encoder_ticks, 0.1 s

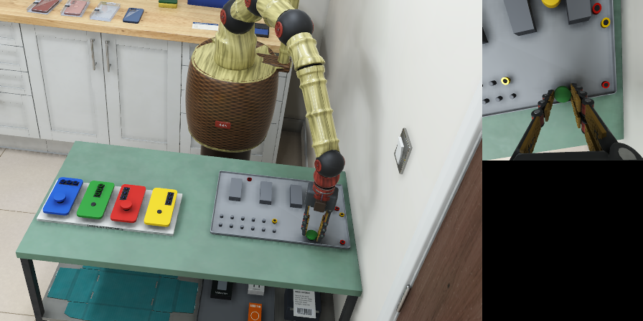R joints -31 52 27 57 0 44 35, 657 376 39, 0 0 -100, 7 100 0, 36. Torso joints 300. Base. Camera 1853 208 1220, -78 -6 -62, -14 99 9
1697,2644,2350,2694,2051,2546,2444,36,300,0,0,2048

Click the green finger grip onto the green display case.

1704,2599,2351,2721,2051,2562,2437,27,300,0,0,2048
